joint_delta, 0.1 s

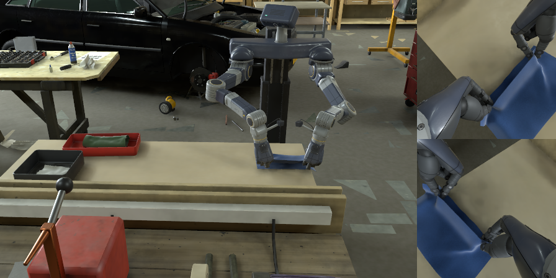R joints 22 85 -98 55 100 -72 20, 561 -100 846, -56 6 -82, 80 28 -53, 0, tips 14 40 125, 24 50 126, 6 50 127, -10 43 56, -22 42 51. L joints 12 65 -53 52 58 -92 16, 565 77 844, -56 -5 -83, -80 30 53, 0, tips 12 -41 124, 22 -47 125, 3 -50 127, -10 -43 56, -22 -42 51. Torso joints 527. Base. Camera 2219 -291 1744, -90 -4 -43, -4 100 -1

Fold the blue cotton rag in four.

R506501500509499500504501t502504497i499504500m500503496r500498505l501498504 L504498500510500495504500t504498498i501493501m502498497r500502503l501502505 B500500500
